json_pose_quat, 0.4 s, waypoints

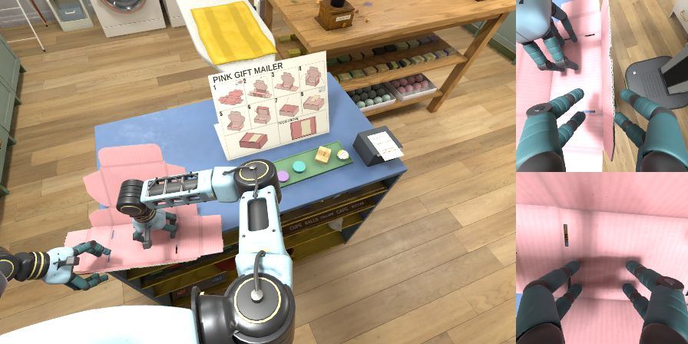R 413 -24 817, 0 0 -100, 6 100 0, 62, tips 18 -38 131, 19 40 131, -19 38 131, -19 -38 131. L 336 123 867, 8 -55 -83, -96 17 -21, 48, tips 19 32 131, 19 -32 131, -19 -32 131, -19 24 130. Base. Camera 26 -212 1627, 53 -17 -83, -27 -96 2
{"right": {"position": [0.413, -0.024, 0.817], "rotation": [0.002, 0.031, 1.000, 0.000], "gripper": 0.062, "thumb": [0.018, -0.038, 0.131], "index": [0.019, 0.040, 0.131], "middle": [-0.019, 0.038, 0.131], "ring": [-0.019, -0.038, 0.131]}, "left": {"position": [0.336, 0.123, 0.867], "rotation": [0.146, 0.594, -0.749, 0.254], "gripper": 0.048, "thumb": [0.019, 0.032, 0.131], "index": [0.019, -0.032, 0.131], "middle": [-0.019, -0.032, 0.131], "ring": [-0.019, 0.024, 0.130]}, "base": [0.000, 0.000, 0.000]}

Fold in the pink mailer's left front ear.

{"right": {"position": [0.412, -0.025, 0.810], "rotation": [0.001, 0.029, 1.000, 0.000], "gripper": 0.047, "thumb": [0.018, -0.037, 0.132], "index": [0.019, 0.036, 0.131]}, "left": {"position": [0.331, 0.176, 0.837], "rotation": [0.086, 0.663, -0.735, 0.114], "ring": [-0.019, 0.032, 0.131]}}
